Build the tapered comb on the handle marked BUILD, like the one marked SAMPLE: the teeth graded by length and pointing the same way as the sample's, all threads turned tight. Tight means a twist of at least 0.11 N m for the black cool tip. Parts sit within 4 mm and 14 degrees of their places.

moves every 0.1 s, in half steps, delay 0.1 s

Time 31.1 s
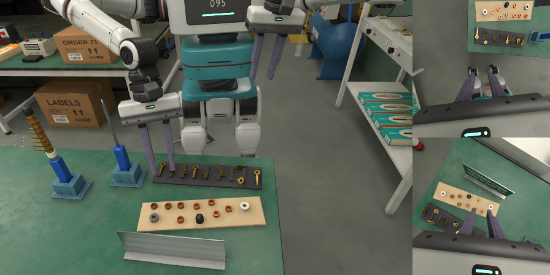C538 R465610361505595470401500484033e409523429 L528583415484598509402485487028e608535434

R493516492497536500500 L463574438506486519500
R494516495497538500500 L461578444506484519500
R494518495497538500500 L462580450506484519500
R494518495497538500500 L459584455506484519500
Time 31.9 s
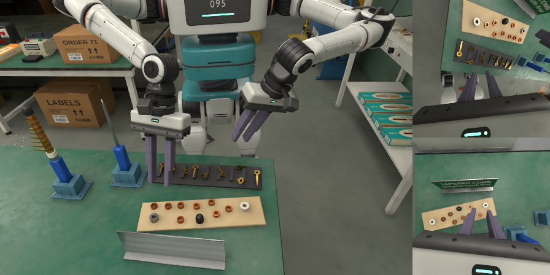C538 R462617358485593468409500541033e420524424 L512619394456589512415463464028e601559430

R494520495496536502500 L469558495501494506500
R492522494496538502500 L481534499
R490526493496536502500e525530486 L491516499
R487536491499530502500e519538487
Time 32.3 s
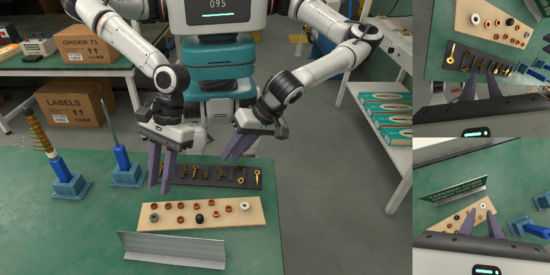C538 R460622357475592471424500565033e426529421 L506630392452587511417460460028e598564430

R485540489499522502500e518538489 L497500500
R489530492e513524492
R496516495
R500504497
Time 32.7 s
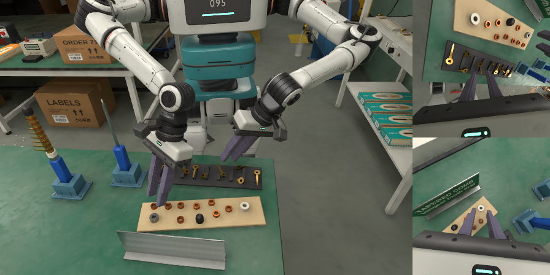C538 R458629355470592474433500574033e429534419 L506630392452587511417460460028e598564429

R500502500500500500500
hold
hold
R494506495 L494512501502500501484
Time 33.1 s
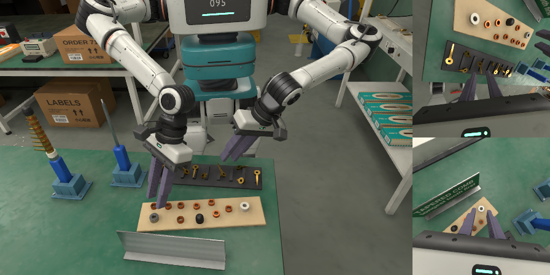C538 R458629355470592474433500574033e429535419 L505630392452587511417460460028e598564430

R487516491 L488526503
R481532486 L482534504
R480542483 L481536506
R487542488 L484532505
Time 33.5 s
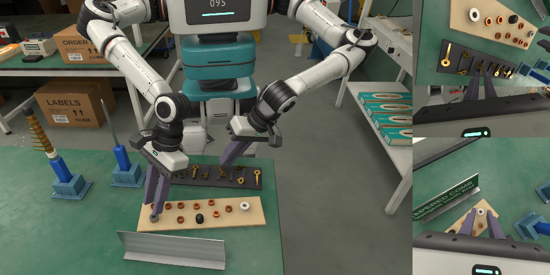C538 R454636352470592474433500575033e429539419 L502637393452587512418460460012e595568429

R495538494 L485524504
R497530498 L490518503
R498520499 L494512501
R500510500e496512499 L496506499
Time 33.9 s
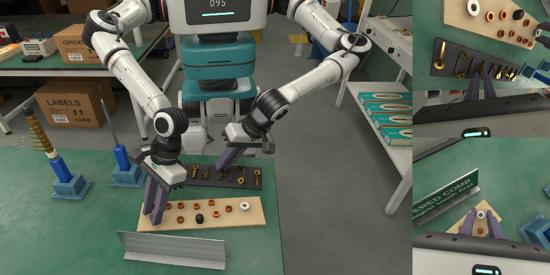C538 R453642351470592474433500574033e430544419 L500641394452587512418460460012e593570429

Le498494496
L500500500
R500500500500500500489 L502498501500500500488
L502500501
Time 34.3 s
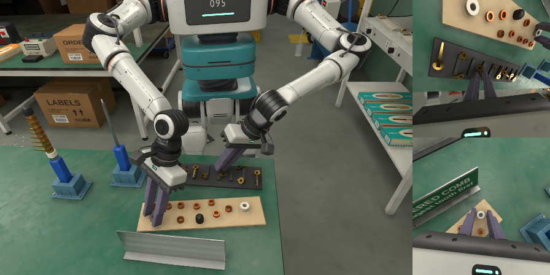C538 R453643351470592474433500574033e430545419 L499641394452587512418460460012e593569429

R500500500
hold
hold
hold
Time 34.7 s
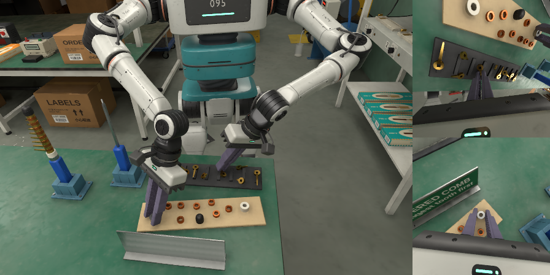C538 R453643351470592474433500574023e430545419 L500641394452587512418460460004e593569429

R500498500
R500484500 L500494500501500498500
R500466500 L500488500501502496500
R498438503500496500500 L500486500500506490500
R495418506500488500500 L500490500501512486500
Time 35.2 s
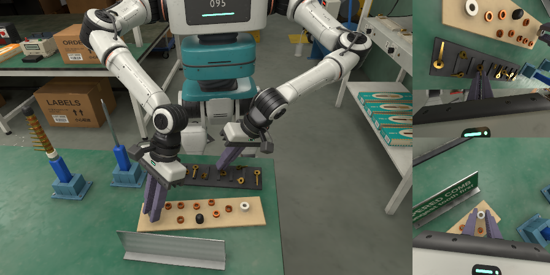C538 R453635351471592473432500573023e427540419 L500639394455588513415463462004e591567427

R492410511500478500500 L502492501499520482500
R491412516500468500500 L503492502495526479500
R489414519500464500500 L502494501494528478500
R486418522500464500500 L500496500492530477500
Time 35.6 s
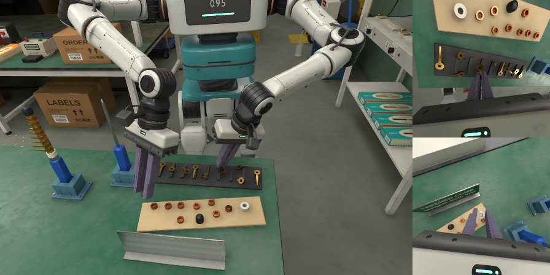C538 R451616355477592467418500557023e415527425 L500638394472594518405475479004e581562423

R484420525502466501500 L497500500492530477500
R483422527502466501500e445458544 L497500500491528479500
R480424530502466501500e443462550 L497504500490528480500
R480426535500466500500e441472554 L498508499490526480500
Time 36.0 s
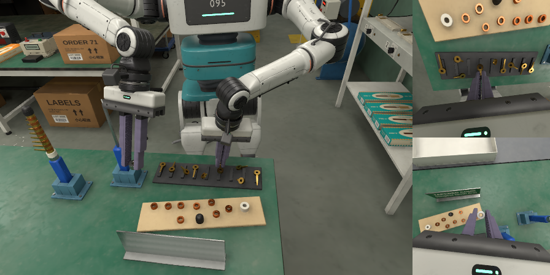C538 R447598361487591462406500533023e402518435 L499638394492598515400491502004e570558420

R477428538501464498500 L500508500491520479500
R473430540503464500500 L501506498493514480500
R471434543502466501500 L500508500495510484500
R470438548502466501500 L500510500497504490500
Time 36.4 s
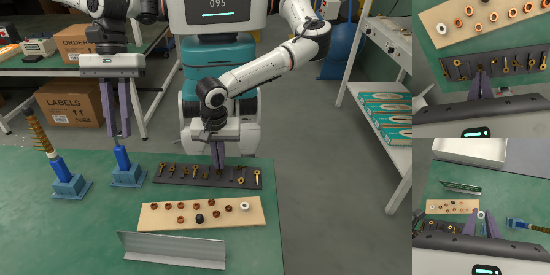C538 R442582370498592460400500506023e389516448 L500640394508599510401507514004e560556420

R465444554500466500500 L500508500498500496500
R461450560500466500500 L502508501
R460466562502476501500 L499506502
R462482559502486501500 L500504500
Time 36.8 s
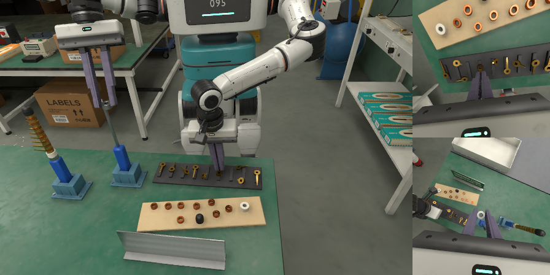C538 R433572383507591460402500482023e377520463 L499641394510599509401508514004e559557420

R471494543
R481502526
R492504511
R495502504e499496504 L500500500500500500522
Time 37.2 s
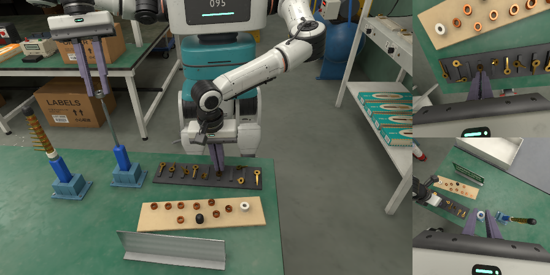C538 R429571389508591460402500480023e373524470 L500642394510599509401508514004e559557420

R497500500e500492503
hold
hold
hold
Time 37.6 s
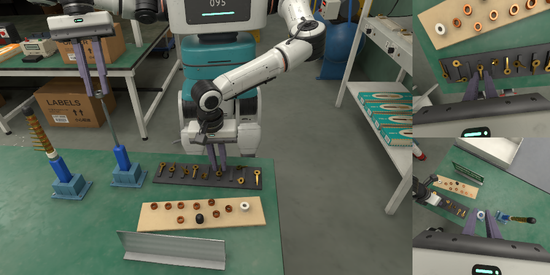C538 R429571390508592461402500480023e373523470 L500642394510599509401508514026e559557420

hold
hold
L500492500
L500480500
L503466500501500506500
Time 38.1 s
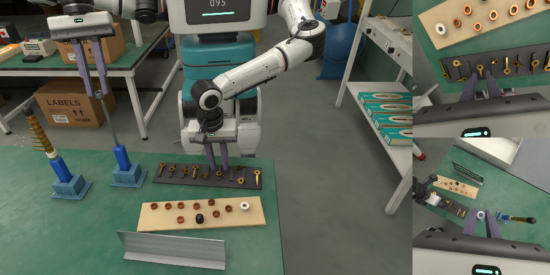C538 R429571389508592461402500480023e373523470 L499640394510599509401508514026e559556420

L506458499503500510500
L504464501502498511500
L504476501503498510500
L503486500501500506500
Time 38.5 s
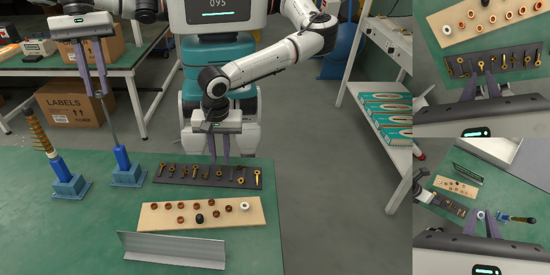C538 R429571389508592461402500480023e373523470 L500632394502599510401501514026e566553419

hold
hold
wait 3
L499502502
hold
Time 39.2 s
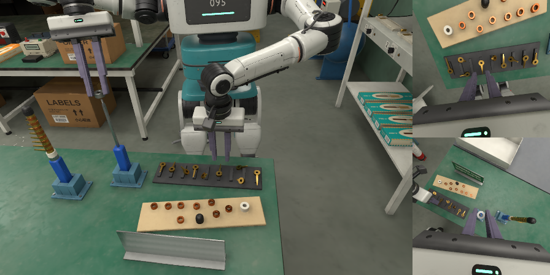C538 R429571389508592461402500480023e373523470 L501632394501599510401500514026e567553419

hold
hold
R502510501500498500500 L503486500
R502520501 L508470499500498500500
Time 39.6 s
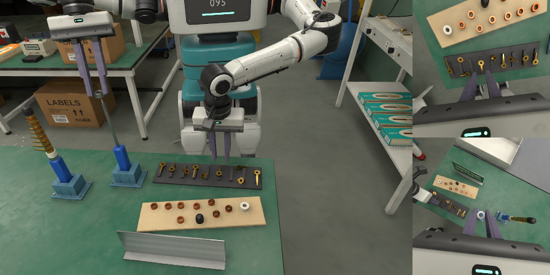C538 R429572389508592461402500480023e373523470 L501631395501599510401500514026e567552419

R500524500 L528452498500496500500
R500528500 L550440499500494500500
R502538501 L569440501502490501500
R500550500 L583450501503488500500
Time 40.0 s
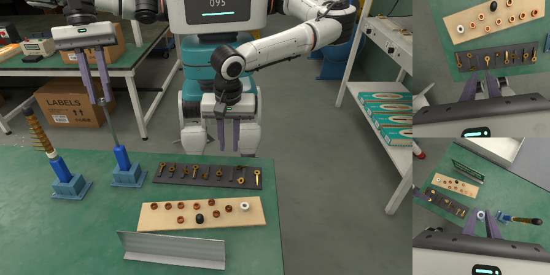C538 R429579390508592461402500479023e372526470 L511619394500599510400499509026e578546420

R500566500 L592460500501488498500
R500574500 L593466501500488500500
R500576500 L595472502500486500500
R499578502e500514497 L598476502501486498500
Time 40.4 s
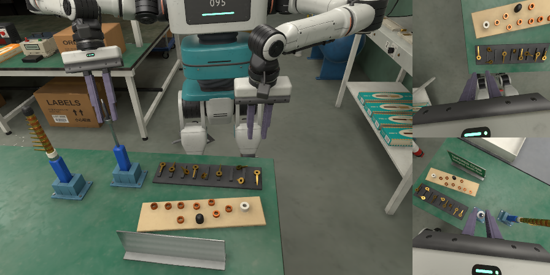C538 R429594389508592461402500479023e371531470 L531611395499600510400499499026e597542426

R500576500 L599482500503488500500
R500570500 L599484500503488500500
R502554501e496526495 L599486500501488498500
R500536500500500500510e499520494 L596488501500488497500
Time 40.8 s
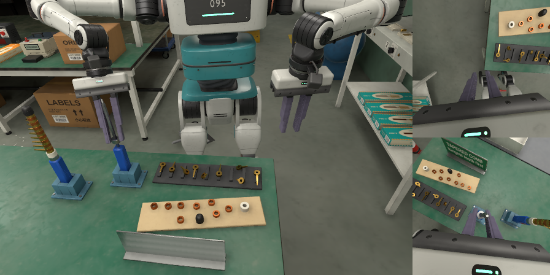C538 R429610389508592461402500479023e371535468 L553607395498599511401499489026e612541436

R500518500 L599492500501486498500
R499502502 L599494500501488498500e551494552
R498492513 L594496500500490500500
R497482528 L586496501500492500500
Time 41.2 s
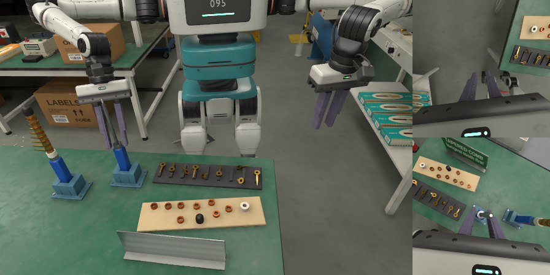C538 R429611391508592461402500479033e370536469 L575606395497599510402499480026e623540447

R505474548 L566498501
R521472563 L543500502
R555478547 L520500500
R588488525e527460433 L506500499
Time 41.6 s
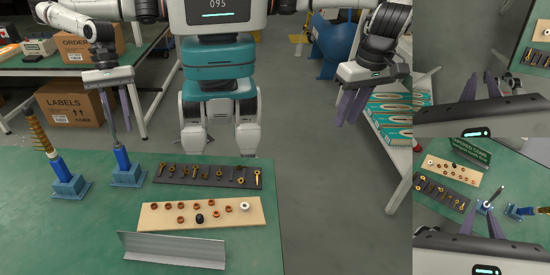C538 R434605402508591460402500479033e369537473 L585605396497599510402499479026e627541452

R605498502e546446400
R605502488e563454390
R604506477e576462392
R601506470e585472401
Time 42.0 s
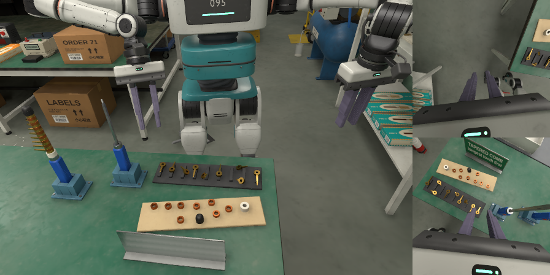C538 R457606400507592461402499479033e383526449 L585605395497599510402500479026e627541452

R600508464e589482412 L500500500500498500500
R598512460e591492423
R595514455e591502433 L500500500500500500500
R593516451e590508442
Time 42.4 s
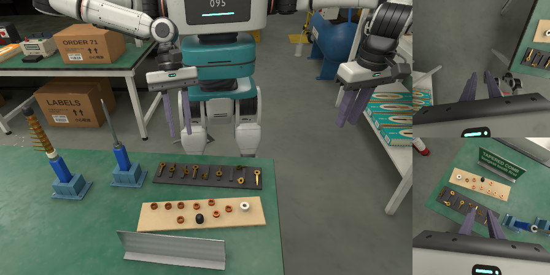C538 R479608391507592461402499480033e404524432 L585605395497599510402500478026e627541452

R591520447e588514450
R587524442e585522458
R582528439e585526465
R578534438
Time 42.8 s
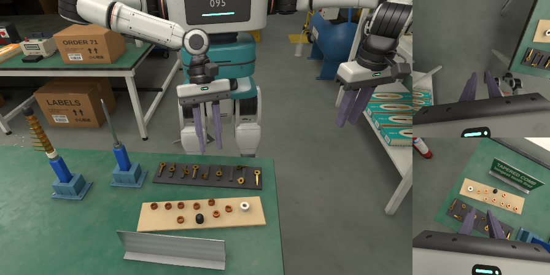C538 R499614379508592462402500480033e424528422 L585605395498599510402500478026e627541452

R570542435
R561550433
R541554443
R522550457
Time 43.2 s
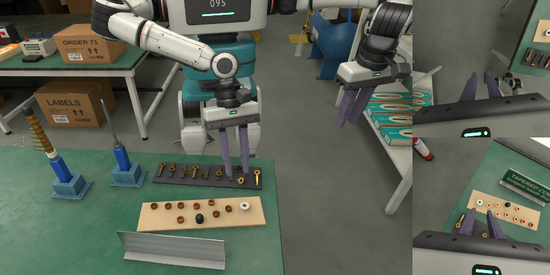C538 R512624366508592462402500480033e441538418 L585605395497599510402500478026e627541452

R508534471
R501516486
R499506494
hold
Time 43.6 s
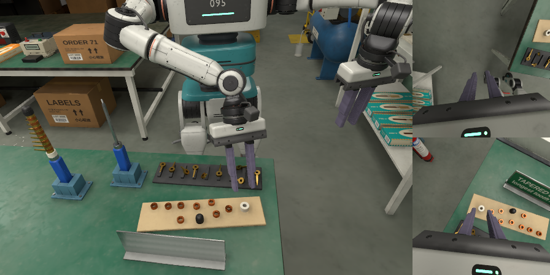C538 R514629362508592461402500479033e444542418 L585605395497599510402500478026e627541452

hold
hold
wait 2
R497498500
hold
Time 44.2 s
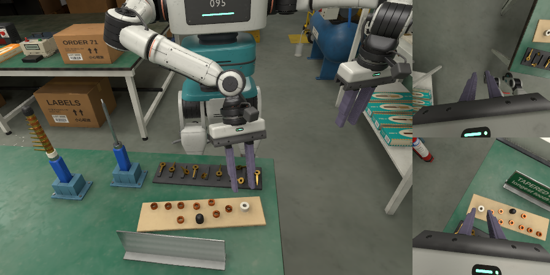C538 R514629362508592461402500479033e443542418 L585605395497599510402500478026e627541452

hold
hold
R501510491
R503520482
R504532478
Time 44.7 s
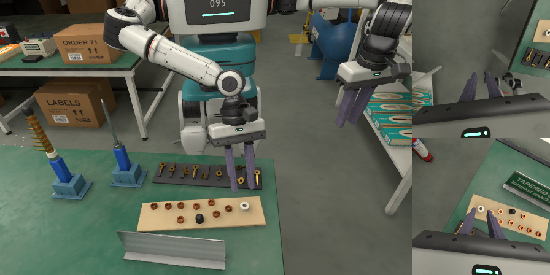C538 R513630361508592461402500479033e445544418 L585605395497599510402500478026e627541452

R505542476
R504544481
R503538490
R501528496
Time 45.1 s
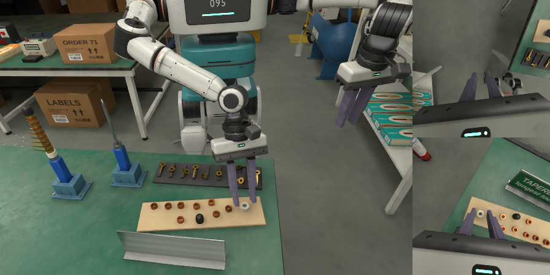C538 R514639357508592461402500479033e449551418 L585605395497599510402500478026e627541452

R500520500
R502512501
hold
hold
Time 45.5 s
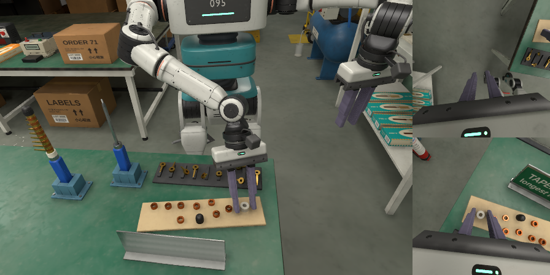C538 R515643356508592461402500479033e449553418 L585605395497599510402500478026e627541452

R498500499500500500488
hold
hold
hold
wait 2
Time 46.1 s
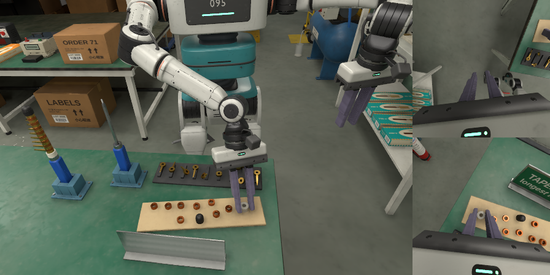C538 R515643356508592461402500479023e449553418 L585605395497599510402500478026e627541452

R500496500
R499482502
R499462502
R489436505
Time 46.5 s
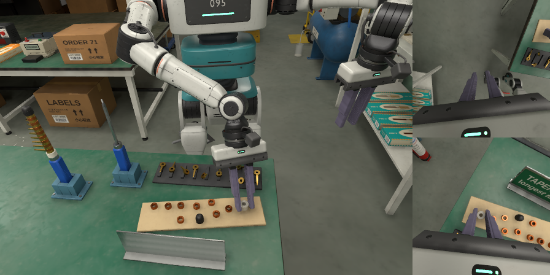C538 R514639356508592461402500479023e448550418 L585605395497599510402500478026e627541452

R476414510e460438498 Le500502500
R462406514e446428503 L500498500
R451408519
R441414524
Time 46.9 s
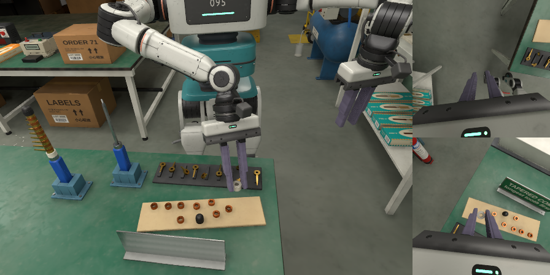C538 R507619359508591460402500479023e437536418 L585605395497599510402500478026e627541452

R434420526
R427424529
R424428529
R422432529
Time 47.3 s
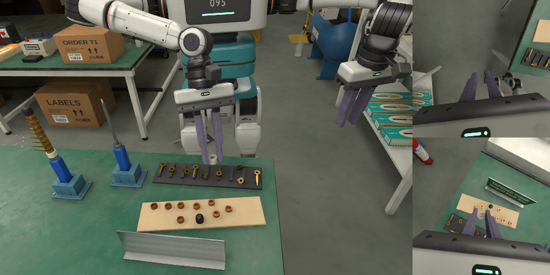C538 R491602365508591460402500479023e419525424 L585605395497599510402500478026e627541452

R420436531
R416438533
R414442533
R412444532e426482560
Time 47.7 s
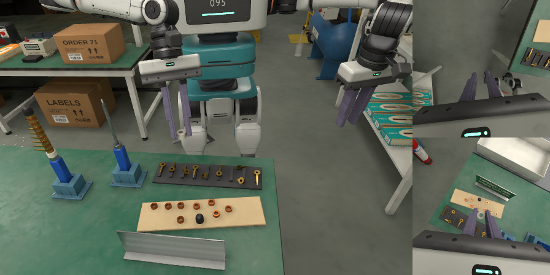C538 R473588373509591460402500479023e401520434 L585605395497599510402500478026e627541452

R411448534e431486564
R410452536
R408454534
R405458535
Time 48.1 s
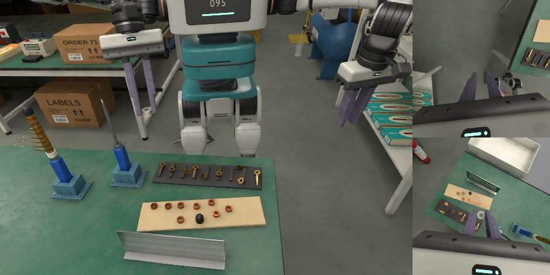C538 R453577380509591460402500479023e386520449 L585605395497599510402500478026e627541452

R404466536
R410476536
R420486531
R443496520
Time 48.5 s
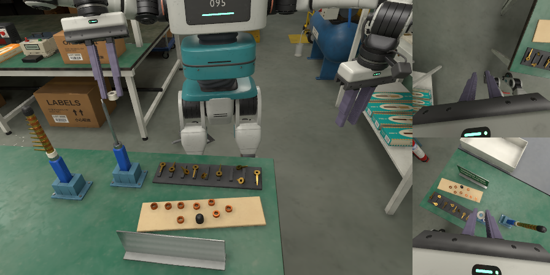C538 R434571388509591460402500479023e374526464 L585605395497599510402500478026e627541452

R465502511
R482502507
R493502502
hold
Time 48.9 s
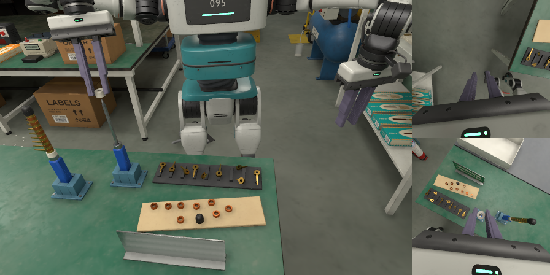C538 R429571390508592461402500479023e372528468 L585605395497599510402500478026e627541452

hold
hold
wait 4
R500508500
R500518500
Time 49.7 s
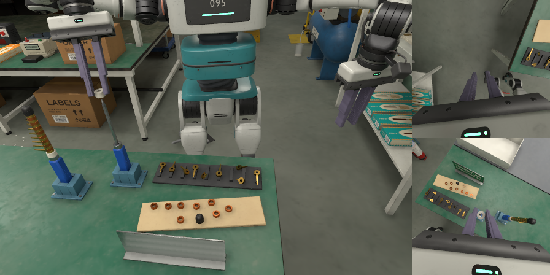C538 R429572389508592461402500479023e372528468 L585605395497599510402500478026e627541452

R500524500e498500506
R500528500
R500534500
R500544500
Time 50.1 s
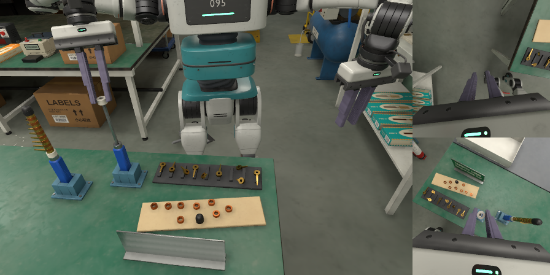C538 R429578389508592461402500479023e372529469 L585605395497599510402500478026e627541452

R500558500
R499568502
R499572502
R500574500
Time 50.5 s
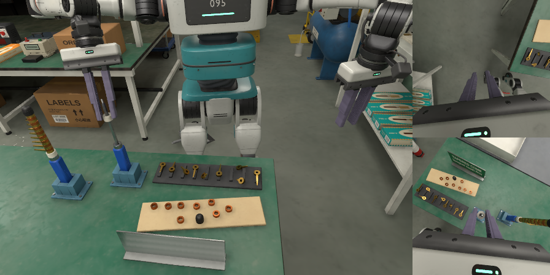C538 R429593390508592461402500479023e371534469 L585605395497599510402500478026e627541452

R500572500
R500568500
R500552500
R502532501500500500510
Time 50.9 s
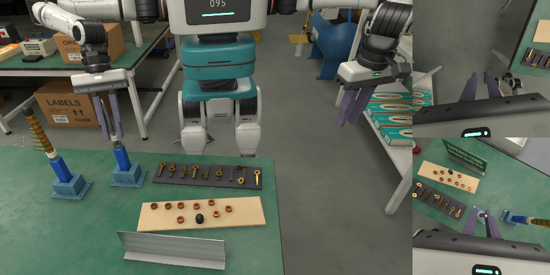C538 R429607389508592461402500479023e370538469 L585605395497599510402500478026e627541452

R500514503e500496500
R500504500
hold
R499498502
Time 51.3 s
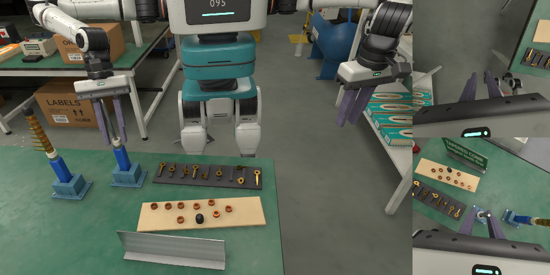C538 R429609390508592461402500479033e370537468 L585605395497599510402500478026e627541452

R496490512
R497482528 L500500500
R511474545
R533470554
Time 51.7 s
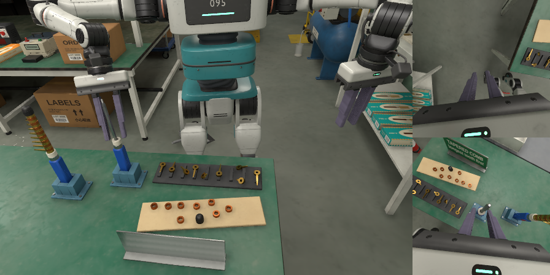C538 R429605396508592461402500479033e369538473 L585605395497599510402500478026e627541452

R564478537500504500500
R595490512500508500493
R608500497503510500500e556452390
R609504493501510498500e575454387
